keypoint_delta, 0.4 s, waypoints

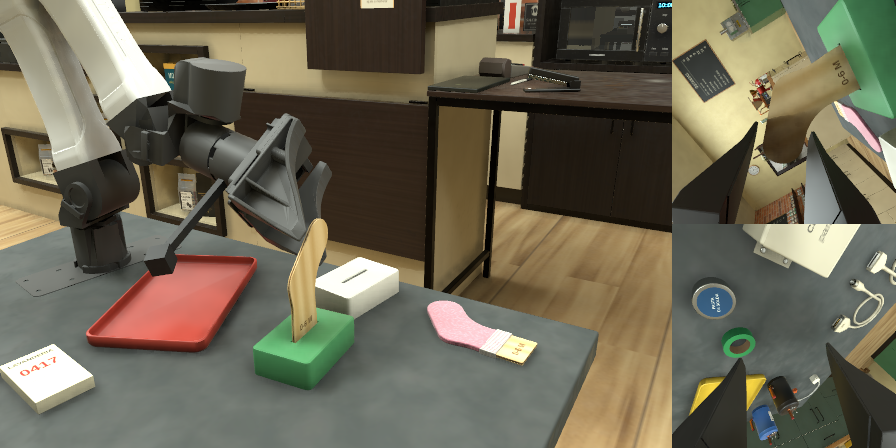R -537 185 85, 39 86 -34, 92 -37 14, 75. L -35 212 507, 75 18 -63, 31 75 58, 47. Camera 318, -1 36 93, 100 3 0

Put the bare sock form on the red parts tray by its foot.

L501500500493484488507516513
